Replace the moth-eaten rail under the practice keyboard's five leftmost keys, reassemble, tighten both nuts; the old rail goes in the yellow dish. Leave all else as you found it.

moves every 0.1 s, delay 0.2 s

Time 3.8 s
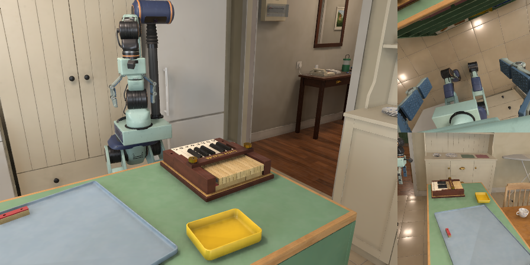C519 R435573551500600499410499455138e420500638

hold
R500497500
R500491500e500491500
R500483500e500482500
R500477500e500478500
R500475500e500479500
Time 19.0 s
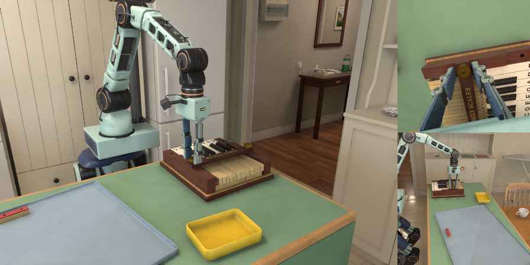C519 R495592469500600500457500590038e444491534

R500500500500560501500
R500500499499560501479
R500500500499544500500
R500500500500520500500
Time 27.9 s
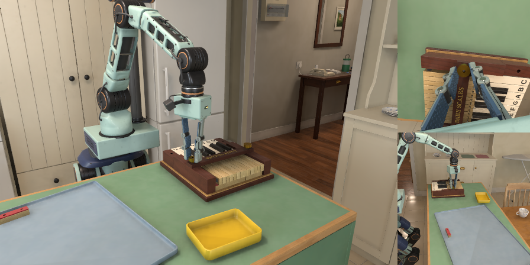C519 R495591469500600500408500538026e440491531

R499500500500440499500
R499500500501439499500
R499500500501440500500
R499500500501440500500
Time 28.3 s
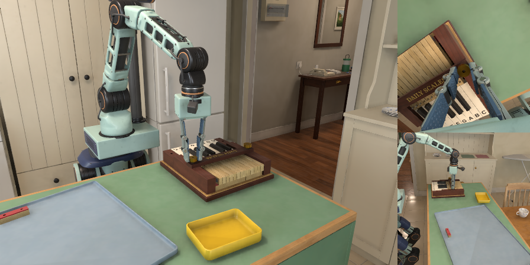C519 R495591469500600500408500461026e438491530

R499500500501440499500
R499500500501439499500
R499500500501440500500
R499500500501440500500
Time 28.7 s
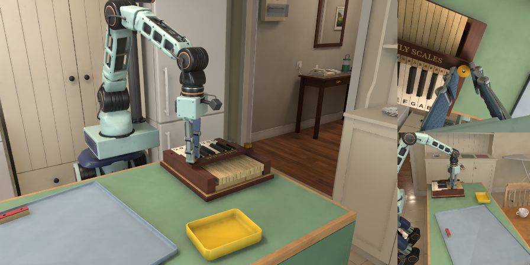C519 R495591469500600500473500404026e435491527

R499500500501439500500e490503489
R499500500501440500500
R499500500501440500500
R499500500501439500500
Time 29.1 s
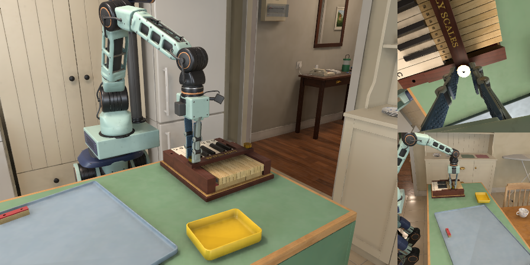C519 R495591469500600499558500419026e432492523

R499500500501440500500
R500500500500440500500
R500500500500439500500
R500500500501439500500
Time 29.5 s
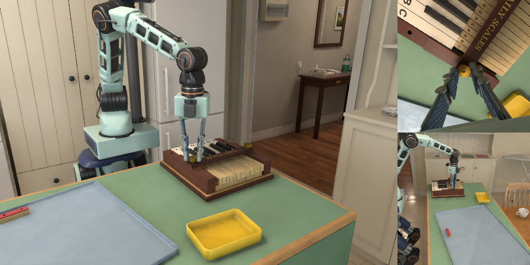C519 R495591469500600500600500495026e428493519

R500500500501445500500
R500500500500465500500
R500500500500487500500
hold
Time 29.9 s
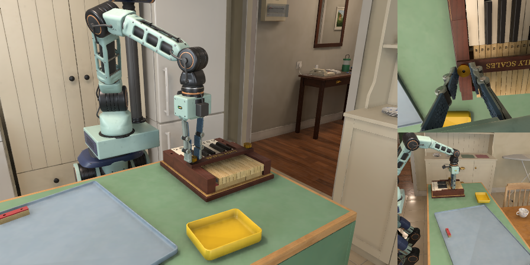C519 R495591469500600500568500573026e424495514

hold
R500500500500502500511
R500500500500508500500
R500500500500528500500
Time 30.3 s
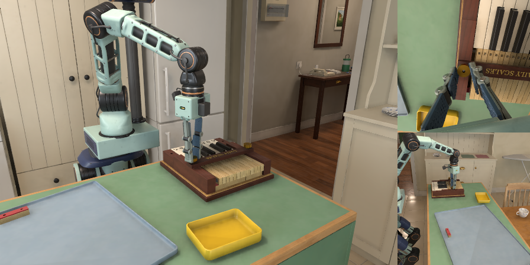C519 R495591469500600500559501581026e424496514

R500500500500548500500
R500499500500558500500
R500500500499560500500
R500500500499559501500
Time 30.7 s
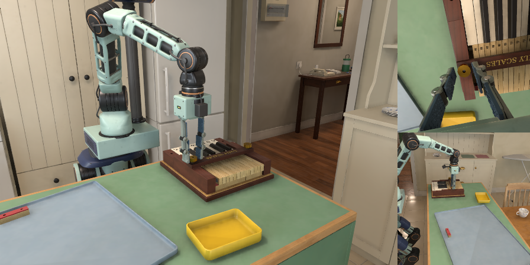C519 R495591469500600500585500552038e425494516

R500500500500560501500
R500500500500560500500
R500500500499560500500
R500500500499560501500
